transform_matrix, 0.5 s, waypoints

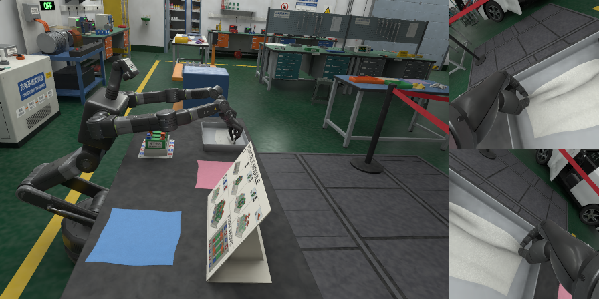R 783 -82 852, -7 7 -100, 100 1 -7, 0, tips 14 41 123, 16 54 125, 7 45 63, -10 43 56, -22 42 51. L 781 132 851, -6 -23 -97, -100 0 7, 0, tips 15 -42 123, 17 -55 124, 6 -45 63, -10 -43 56, -22 -42 51. Base. Camera 526 -1572 1513, 12 89 -44, 99 -10 8
right matrix: -0.006 0.998 -0.068 0.783 0.997 0.010 0.071 -0.082 0.072 -0.067 -0.995 0.852; gripper: 0.000; thumb: 0.014 0.041 0.123; index: 0.016 0.054 0.125; middle: 0.007 0.045 0.063; ring: -0.010 0.043 0.056; little: -0.022 0.042 0.051
left matrix: 0.018 -0.998 -0.065 0.781 -0.974 -0.003 -0.226 0.132 0.225 0.067 -0.972 0.851; gripper: 0.000; thumb: 0.015 -0.042 0.123; index: 0.017 -0.055 0.124; middle: 0.006 -0.045 0.063; ring: -0.010 -0.043 0.056; little: -0.022 -0.042 0.051
base: 0.000 0.000 0.000

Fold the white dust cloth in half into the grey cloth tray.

right matrix: -0.005 0.997 -0.081 0.796 0.997 0.010 0.070 -0.083 0.071 -0.081 -0.994 0.829; thumb: 0.017 0.055 0.118; index: 0.019 0.041 0.119; little: -0.021 0.041 0.051
left matrix: 0.023 -0.996 -0.084 0.794 -0.975 -0.004 -0.221 0.132 0.219 0.087 -0.972 0.830; thumb: 0.017 -0.053 0.118; index: 0.018 -0.043 0.119; ring: -0.011 -0.043 0.056
